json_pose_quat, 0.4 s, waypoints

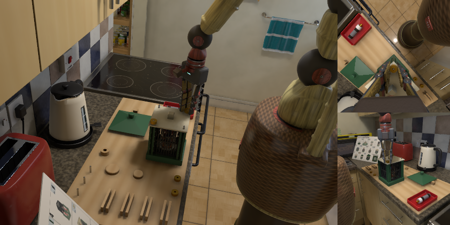R 419 79 1108, 0 0 -100, -91 40 0, 22. Camera 115 1074 1738, 30 -79 -54, -90 -42 11
{"arm": {"position": [0.419, 0.079, 1.108], "rotation": [0.000, 0.545, -0.838, 0.002], "gripper": 0.022}}

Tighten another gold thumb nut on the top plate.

{"arm": {"position": [0.420, 0.079, 1.108], "rotation": [-0.003, 0.210, -0.978, -0.002], "gripper": 0.037}}
